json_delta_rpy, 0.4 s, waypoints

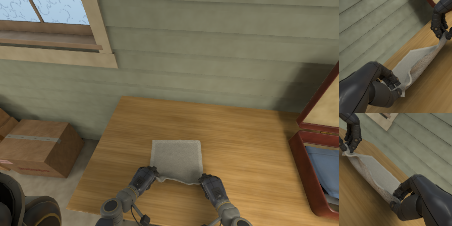R 349 -99 840, 42 20 -88, 79 39 47, 0, tips 16 44 122, 20 59 126, 4 58 126, -12 51 122, -28 53 109. L 346 118 842, 43 -19 -88, -81 35 -47, 0, tips 17 -44 123, 22 -59 126, 4 -58 126, -13 -51 122, -27 -53 109. Base. Head 9 49. Camera 108 12 1575, 65 10 -75, 15 -99 0

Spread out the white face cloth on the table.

{"right": {"position": {"x": -16.5, "y": -1.0, "z": -11.6}, "rotation": {"roll": 0.0, "pitch": 0.1, "yaw": 0.0}, "thumb": {"thumb_x": 2.0, "thumb_y": 21.3, "thumb_z": -10.2}, "index": {"index_x": 0.0, "index_y": -18.0, "index_z": -7.2}, "middle": {"middle_x": 0.2, "middle_y": -8.2, "middle_z": -4.1}, "ring": {"ring_x": 0.0, "ring_y": 0.6, "ring_z": 0.0}, "little": {"little_x": 0.1, "little_y": 0.0, "little_z": 0.0}}, "left": {"position": {"x": -17.0, "y": -0.3, "z": -11.8}, "rotation": {"roll": 0.0, "pitch": 0.1, "yaw": 0.0}, "thumb": {"thumb_x": 1.6, "thumb_y": -23.1, "thumb_z": -11.3}, "index": {"index_x": -1.4, "index_y": 18.7, "index_z": -7.4}, "middle": {"middle_x": 0.1, "middle_y": 8.6, "middle_z": -4.1}, "ring": {"ring_x": 0.1, "ring_y": 0.5, "ring_z": -0.2}, "little": {"little_x": -0.1, "little_y": 0.1, "little_z": 0.0}}, "head": {"pan": 0.0, "tilt": 0.2}}
